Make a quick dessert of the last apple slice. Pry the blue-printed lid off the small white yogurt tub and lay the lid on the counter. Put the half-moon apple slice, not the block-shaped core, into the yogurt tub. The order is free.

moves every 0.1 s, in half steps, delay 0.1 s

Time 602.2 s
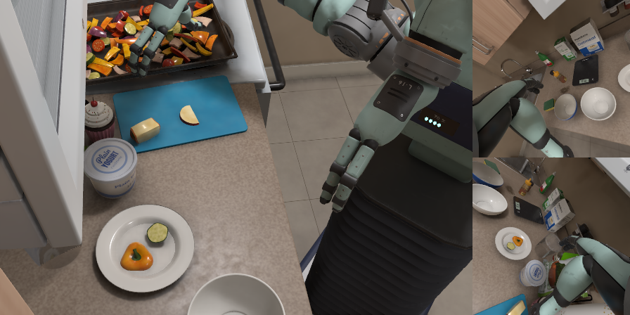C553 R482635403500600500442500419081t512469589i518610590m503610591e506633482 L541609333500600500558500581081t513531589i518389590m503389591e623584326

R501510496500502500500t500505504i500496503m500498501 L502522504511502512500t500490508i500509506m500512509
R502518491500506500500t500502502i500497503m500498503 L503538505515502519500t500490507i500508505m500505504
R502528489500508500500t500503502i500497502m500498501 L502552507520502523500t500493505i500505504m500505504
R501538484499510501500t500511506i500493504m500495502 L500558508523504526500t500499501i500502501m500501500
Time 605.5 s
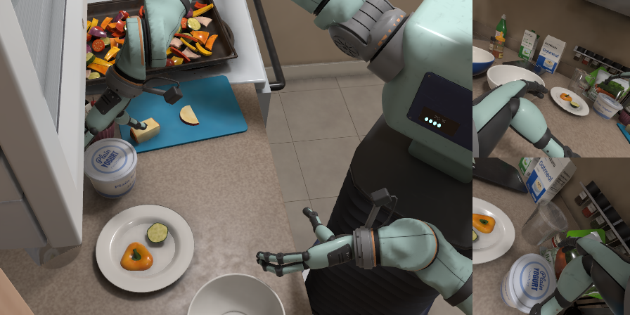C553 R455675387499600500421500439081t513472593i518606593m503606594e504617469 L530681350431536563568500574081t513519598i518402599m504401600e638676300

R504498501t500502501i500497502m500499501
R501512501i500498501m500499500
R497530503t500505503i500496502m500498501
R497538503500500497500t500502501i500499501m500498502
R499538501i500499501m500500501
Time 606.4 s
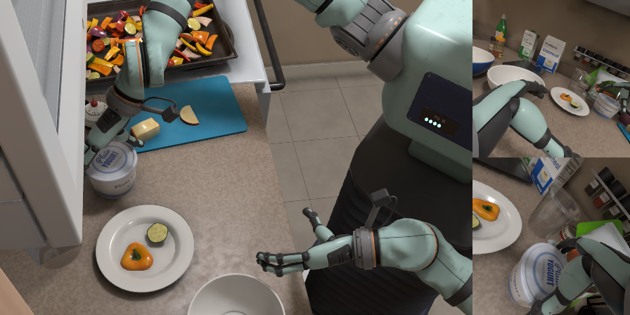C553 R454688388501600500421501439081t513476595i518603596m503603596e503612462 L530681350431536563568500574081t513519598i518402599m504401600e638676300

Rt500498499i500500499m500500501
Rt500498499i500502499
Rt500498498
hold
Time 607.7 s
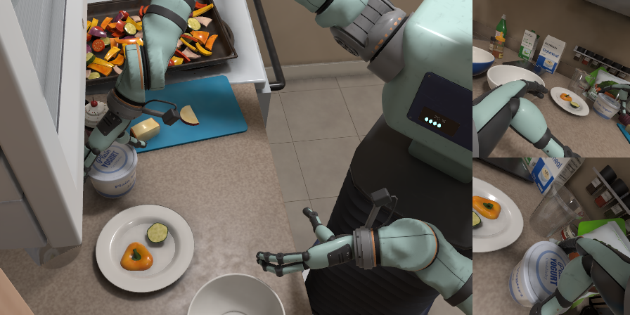C553 R454688387501600500421501439081t513473593i518600597m503592605e503612462 L530681350431536563568500574081t513519598i518402599m504401600e638676300

Rt500501501m500499500
Rt500504503i500497502m500498500
Rt500508505i500494503m500497500
Rt500508504m500496500
Rt500507503i500493503m500494501
Rt500507503i499491504m500492501
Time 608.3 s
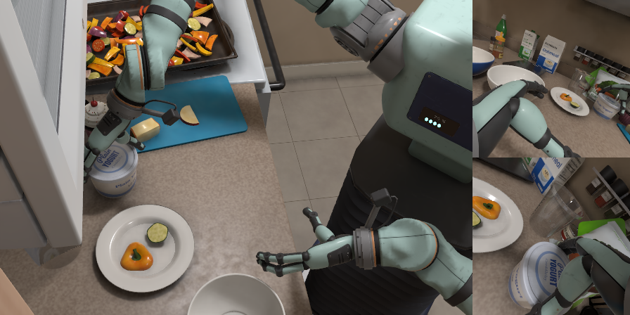C553 R454688387501600500421501439081t513481598i518596600m503588605e503612462 L530681350431536563568500574081t513519598i518402599m504401600e638676300

Ri499491504m500492501
Rt499505503
Rt499504502
Ri500492503
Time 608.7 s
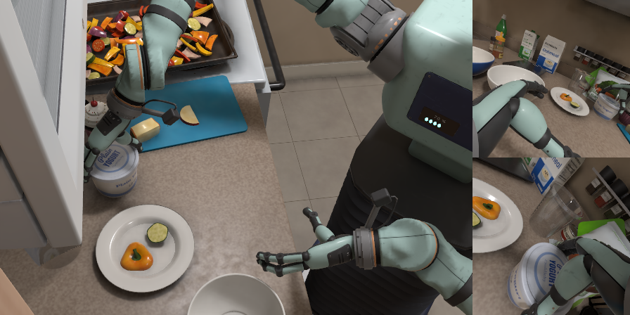C553 R454688387501600500421501439081t513482599i518594601m503585605e503612462 L530681350431536563568500574081t513519598i518402599m504401600e638676300

R504492501t499504501
R504478501
R504462501
R508454500
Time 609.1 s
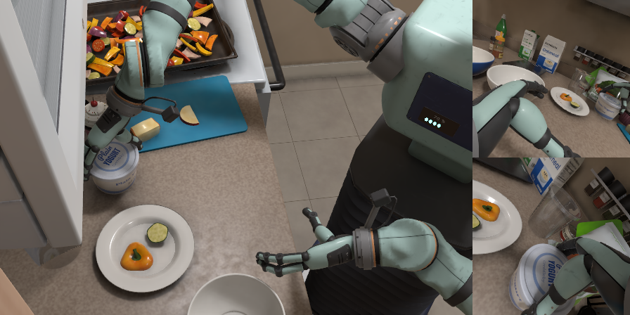C553 R454685388501600500421501439081t513483599i518593601m503585605e503614464 L530681350431536563568500574081t513519598i518402599m504401600e638676300

R521458495
R547472486
R570484479
R579490474
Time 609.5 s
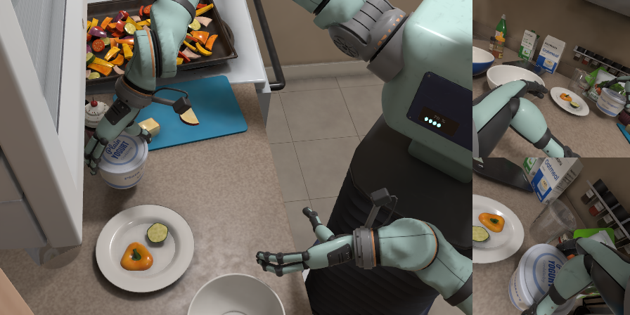C553 R463679385501600500421500439081t513483599i518593601m503585605e504616468 L530681350431536563568500574081t513519598i518402599m504401600e638676300

R584494473e501486487
R585494474500500500500
R586496476
R586496473
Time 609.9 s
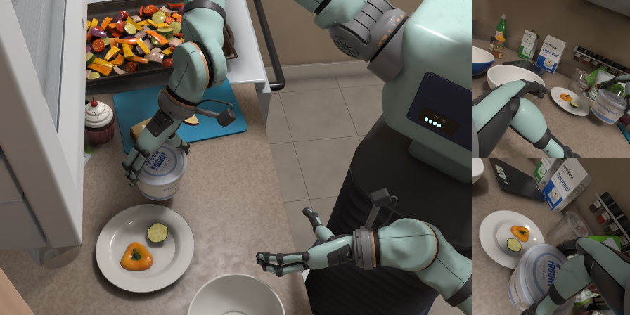C553 R481679379500600500420500439081t513483599i518593601m503585605e504611464 L530681350431536563568500574081t513519598i518402599m504401600e638676300

R585494471
R585494474
R582496474
R579496474i498494502m501494501e517460440
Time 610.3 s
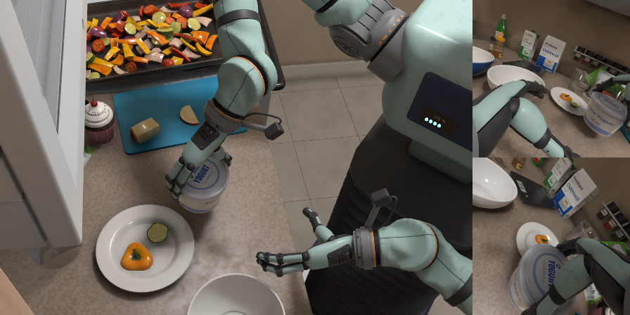C553 R499679373500600500420500439081t513483599i518593601m503585605e508600453 L530681350431536563568500574081t513519598i518402599m504401600e638676300

R570500479e509478449
R549508485e498496460
R528516493e490510472
R513522498e488516481
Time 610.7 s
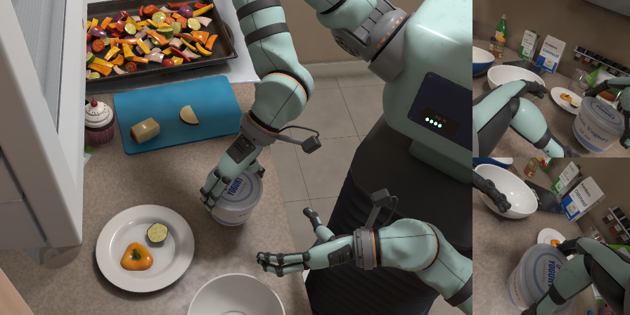C553 R511681369500600500420500439081t513482599i518593601m503585606e508598443 L530681350431536563568500574081t513519598i518402599m504401600e638676300

R504524501e489516482
R501524501e491514484
R503518500e492512488
R504508501
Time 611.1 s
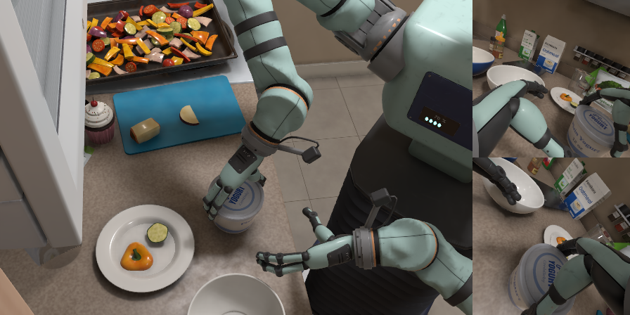C553 R511687369501600500421500439081t513482599i518593601m503585606e506601440 L530681350431536563568500574081t513519598i518402599m504401600e638676300

hold
hold
hold
Rt502502501i500496501m501497500 L493506510
Rt500501500i500499500m500499500 L484518521
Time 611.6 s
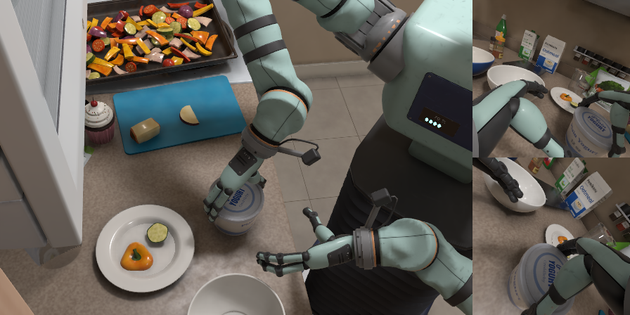C553 R511688369501600500421500439081t513482599i517593601m503585606e506601440 L530681350431536563568500574081t513519598i518402599m504401600e637677301

Rt499499500i500501500m500501500 L476528530
Rt498499499i500502499m500501500 L468536536
Rt500497499i500502499m500502501 L465536539e465530539
Rt499497499i500502499m500502500 L468534539e467524537
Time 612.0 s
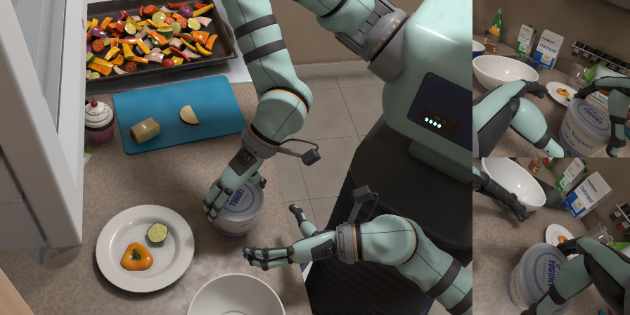C553 R511688369501600500421500439081t514481598i518596600m503587606e506601440 L523689357432536563568500573081t513519598i518402599m504401600e630684309

Rt500493495i500508494m500509495 L472526534e471520536
Rt500492494i500509494m501513491 L476518530e472514531
R507498504t497496496i500506496m501515490 L476510527e473508527
R510498507t499501500i500501500m500509495 L474506525e472506526
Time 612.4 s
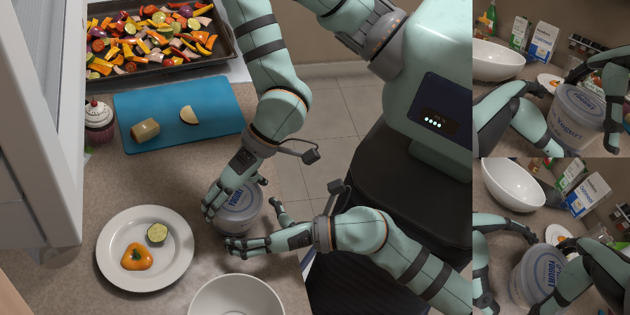C553 R511688369501600500421500439081t514473593i518604595m503598600e506601440 L516695364431536563568500573081t513519598i518402599m504401600e623687316

Rt500503502i500498501m500503498 L477504522e474504523
L483502519e480502519
Ri500499500 L492498512e489500512
R504498501 Le496500504
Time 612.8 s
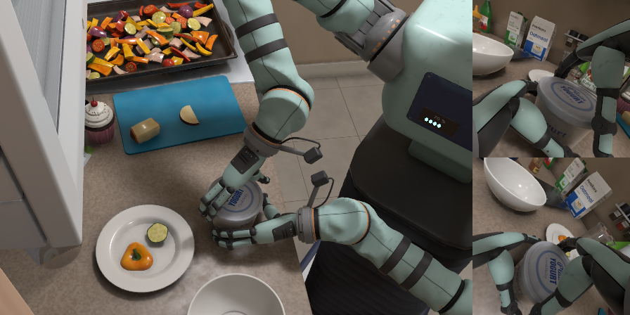C553 R512688370501600500421500439081t513475595i518603595m503603596e506601441 L511696369431536563568500573081t513519598i518402599m504401600e619688320

L503498500
hold
hold
R501496501
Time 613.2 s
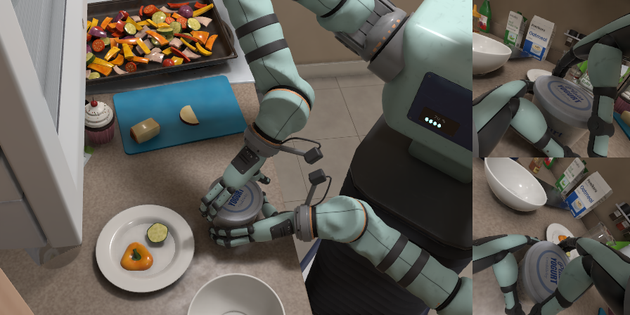C553 R512688370501600500421500439081t513475595i518603595m503603596e506601441 L511696369431536563568500574081t513519598i518402599m504401600e619688320

R501498501
R501498501
hold
hold
Rt500502502i500499501m500498502 Lt500498501i500502502m500504502
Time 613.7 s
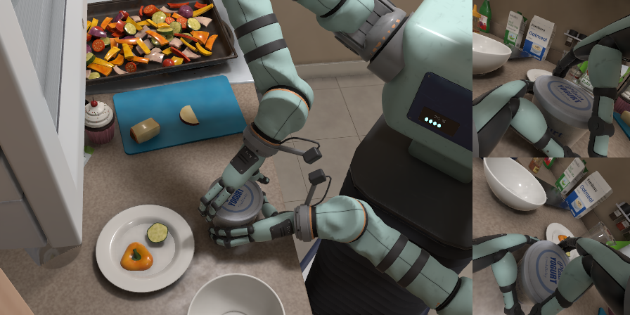C553 R511688370501600500421500439081t513475595i518603595m503603596e506602441 L511696369431536563568500574081t513519598i518402599m504401600e619688320

Rt500505503i500497502m500496503 Lt500496502i500504503m500506503
Ri500497503m500496504 Li500506503m500506503
Ri500497503m500495503 Li500508504m500505503
Rt500502501i500502499m500495503 Li500506503m500505502
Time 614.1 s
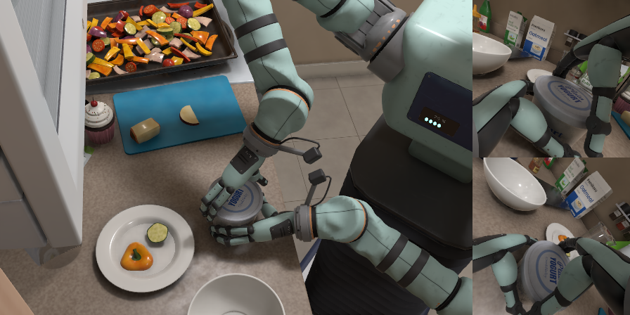C553 R511688370501600500421500439081t513479598i518601597m503599600e506602441 L511696369431536563568500574081t513516600i518407602m504408604e619688320

Rt500502501m500495503 Lt500498501i500505502m500505501
Rt500502502m500495503 Lt500498502i500499500m500505501
Rt500502502m500495503 Lt500497502i500499499m500505500
Rt500503501m500495502 Lt500495502m500506500
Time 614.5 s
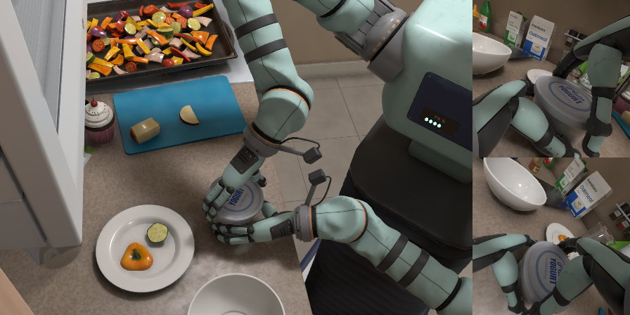C553 R511688370501600500421500439081t513482599i518603596m503593604e506602441 L511696369431536563568500574081t513514602i518409603m504414605e619688320

Rt500501500i500497502m500499500 Lt500498500m500505500
Rt500508502i500492504m500496500 Li500499499m500506500
Rt500514504i499488505m500493501 Lt500494502i500502501m500502501
Rt501516505i499489504m500493501 Lt500481504i500510503m500505500
